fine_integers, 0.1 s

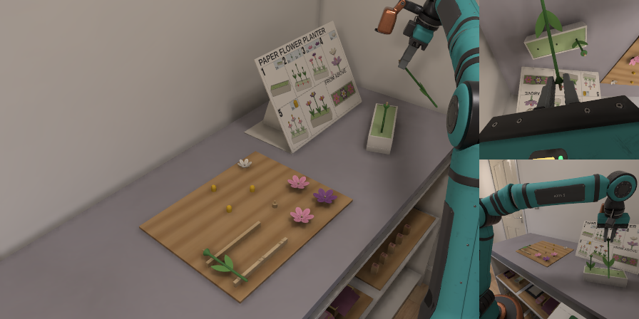R 712 -413 249, 23 23 -95, -70 71 1, 16. Camera -219 568 819, 73 -36 -58, -45 -89 -1
71197,-41256,24941,-10695,26245,1887,1646

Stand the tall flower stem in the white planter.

71379,-40952,25332,-10335,25320,2309,1037
